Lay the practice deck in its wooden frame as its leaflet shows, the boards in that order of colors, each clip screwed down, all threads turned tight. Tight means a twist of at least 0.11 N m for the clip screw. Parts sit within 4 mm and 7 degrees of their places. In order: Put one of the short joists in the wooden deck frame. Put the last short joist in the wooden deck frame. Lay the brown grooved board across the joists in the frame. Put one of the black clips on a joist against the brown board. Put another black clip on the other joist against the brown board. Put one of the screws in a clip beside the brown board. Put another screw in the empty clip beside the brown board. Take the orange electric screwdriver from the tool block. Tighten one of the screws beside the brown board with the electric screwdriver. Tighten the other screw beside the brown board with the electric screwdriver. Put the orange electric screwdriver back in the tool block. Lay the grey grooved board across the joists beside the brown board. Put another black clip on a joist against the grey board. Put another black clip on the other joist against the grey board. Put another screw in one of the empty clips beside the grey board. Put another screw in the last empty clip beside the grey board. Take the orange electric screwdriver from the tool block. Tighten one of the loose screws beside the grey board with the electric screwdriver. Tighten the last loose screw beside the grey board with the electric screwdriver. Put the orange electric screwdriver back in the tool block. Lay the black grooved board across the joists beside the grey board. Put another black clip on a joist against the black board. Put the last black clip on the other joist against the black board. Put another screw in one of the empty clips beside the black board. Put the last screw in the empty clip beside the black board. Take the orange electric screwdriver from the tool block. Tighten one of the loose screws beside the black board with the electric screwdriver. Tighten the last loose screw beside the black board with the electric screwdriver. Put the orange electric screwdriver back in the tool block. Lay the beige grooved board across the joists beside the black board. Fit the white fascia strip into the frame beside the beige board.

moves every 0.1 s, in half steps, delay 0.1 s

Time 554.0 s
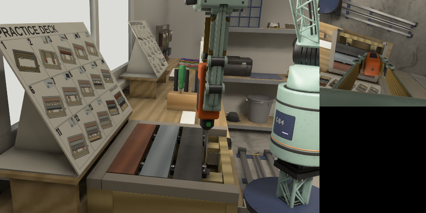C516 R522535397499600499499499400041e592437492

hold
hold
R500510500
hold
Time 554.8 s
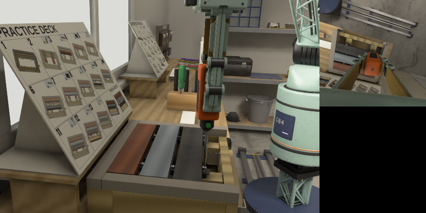C516 R522536397500600499499499400041e592437492

R500508500
hold
R500510500
hold
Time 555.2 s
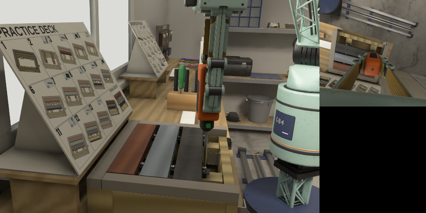C516 R522536396500600499499499400041e592437491

hold
hold
hold
R500510502
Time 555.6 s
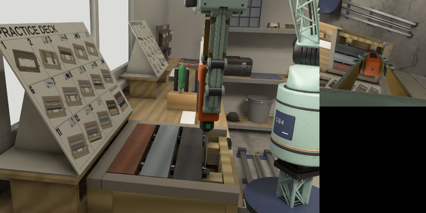C516 R522536396500600499499499400041e592437491

hold
hold
hold
hold
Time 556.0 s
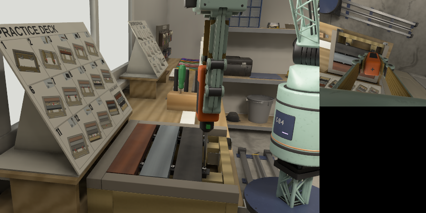C516 R522537397500600499499499400041e592437492

R500508500
R500508500
R500510500
hold
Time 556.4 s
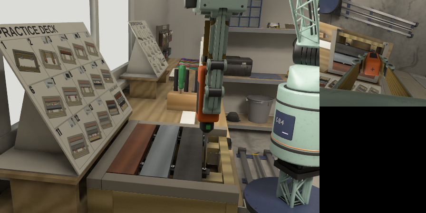C516 R522537397500600499499499400041e592437491

hold
hold
hold
hold
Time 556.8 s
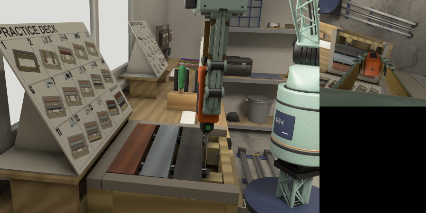C516 R522537397500600499499499400041e592437491

R500508500
hold
R500510500
hold
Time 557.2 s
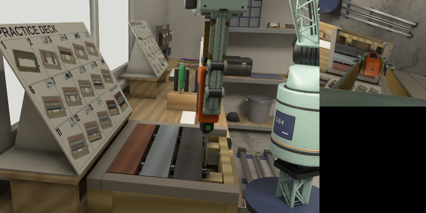C516 R522537396500600499499499400041e592437491

hold
hold
hold
hold
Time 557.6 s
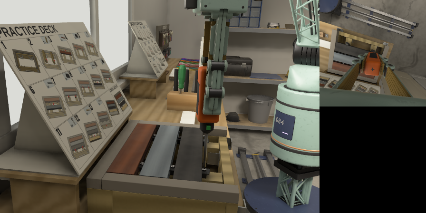C516 R522537397499600499500499400041e592437492

hold
hold
hold
R500508502
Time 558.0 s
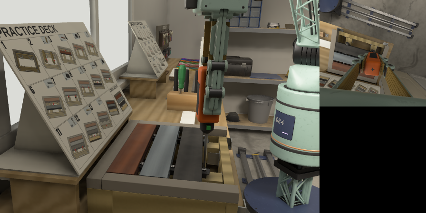C516 R522537397499600499500499400041e592437491

R500508500502500499500
R500506500502498499500
R500504500502498500500
R500500500500498500500
R500492500
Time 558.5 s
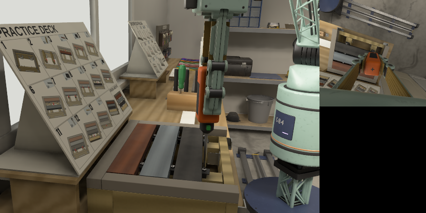C516 R522537396500600499502499400041e592437491

R500478502
R502464509
R505460534
R508466563
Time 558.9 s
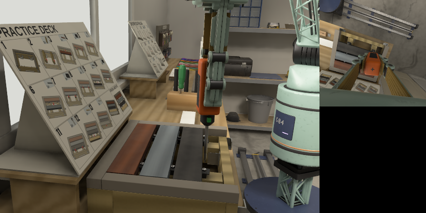C516 R523531401499600500502500400041e593434494

R513468587500502500500
R516474600
R515478604504502501500
R515478604
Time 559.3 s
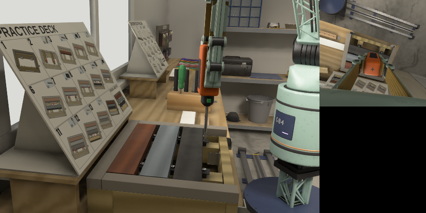C516 R526526423498600498501498400041e600414511

R514482589504502499500
R511490576
R506504553504502499500
R503514530
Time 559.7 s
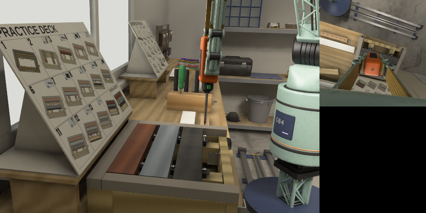C516 R528526438498600499499498400041e604403522

R502516511
R500512502
R498506500
R500502500
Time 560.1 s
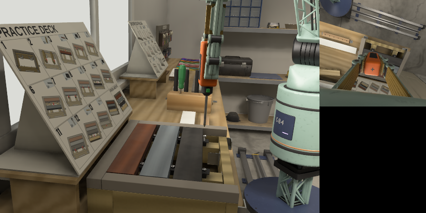C516 R528528438498600500499500400041e603404522

hold
hold
R500502500
R502510499
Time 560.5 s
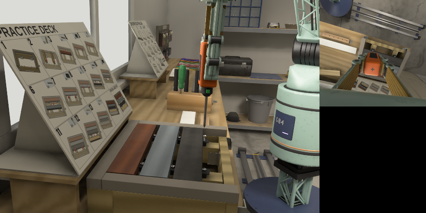C516 R529529438498600500499500400041e604404522

R504518499
R504520499
R502518499
R502514500
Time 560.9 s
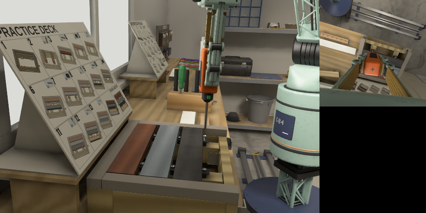C516 R529534438498600500499500400041e603405520

R502512500
R500510500
R500510500
hold
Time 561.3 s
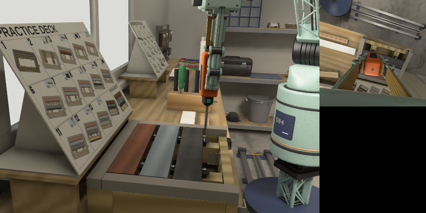C516 R529535438498600500499500400041e603405520

hold
R500510500
hold
hold
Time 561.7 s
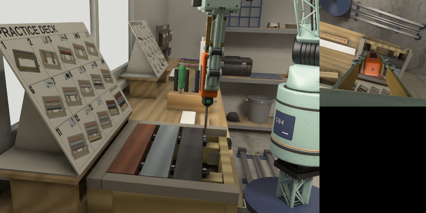C516 R529535438498600500499500400041e603405520

R500510500
hold
hold
hold
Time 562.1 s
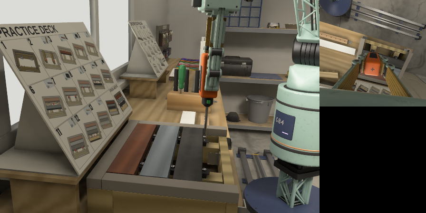C516 R529535438498600500499500400041e603405520

R500508500
R500508500
R500508500
R500508500
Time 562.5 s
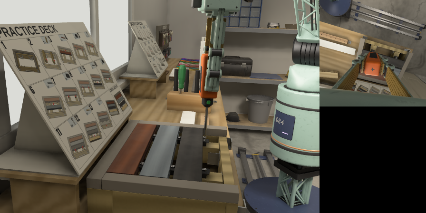C516 R529536438498600500499500400041e603406520

R500508500
R500508500
R500508500
R500508500
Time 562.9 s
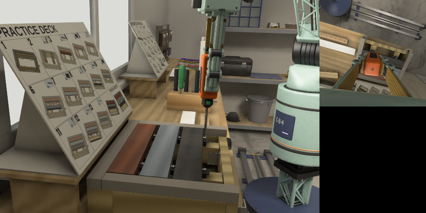C516 R529536438498600500499500400041e603406520

R500508500
hold
R500508500
hold
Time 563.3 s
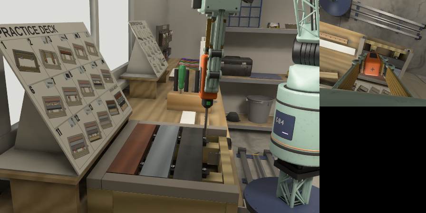C516 R529536438498600500499500400041e603406520

R500508500
hold
R500508500
hold
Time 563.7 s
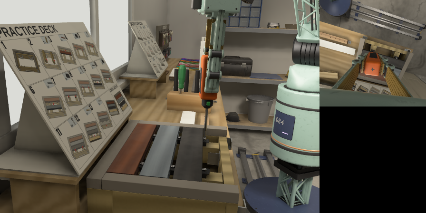C516 R529536438498600500499500400041e603406520

R500508500
hold
hold
R500508500
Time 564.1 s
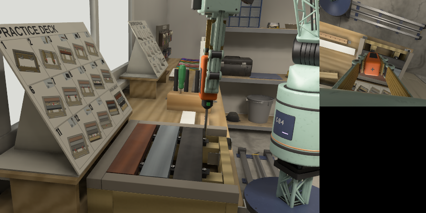C516 R529537438498600500499500400041e602406520

hold
hold
R500508500
hold
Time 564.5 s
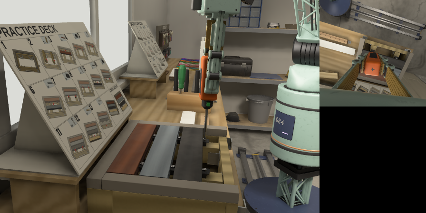C516 R529537438498600500499500400041e602406520

hold
R500508500
hold
hold
